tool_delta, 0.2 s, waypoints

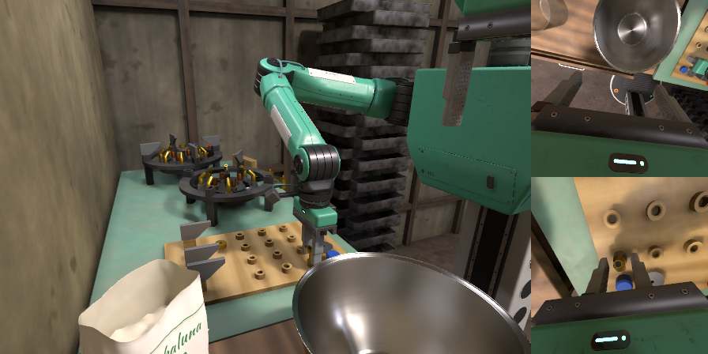R 100 377 585, -1 100 0, -33 0 94, 34. L 228 43 281, 0 100 0, -40 0 92, 110. Base. Camera 420, 0 32 95, 100 0 0

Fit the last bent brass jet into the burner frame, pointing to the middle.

R500500500500500500466 L500500500 B500500500
